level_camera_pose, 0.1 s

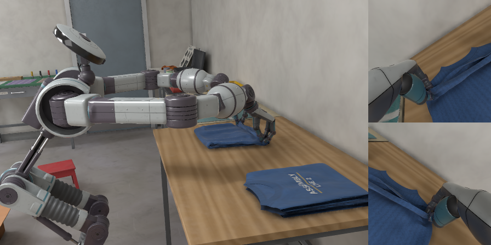R 347 577 1628, -5 100 0, 98 5 21, 0, tips 17 56 150, 30 67 154, 5 65 153. L 282 578 1920, -5 100 -2, -98 -5 -20, 0, tips 20 -48 154, 30 -64 155, 4 -61 154. Base. Camera 608, -1 28 96, 100 5 0
R587644657495600500598505521000t500500500i500500500m500500500 L570645730495600498402495480000t500500500i500500500m500500500 B500500500

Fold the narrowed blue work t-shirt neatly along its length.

R591645658496600500598504521000t508527487i499478490m501491496 L575645731495600499402495480000t507460482i498525488m503511494
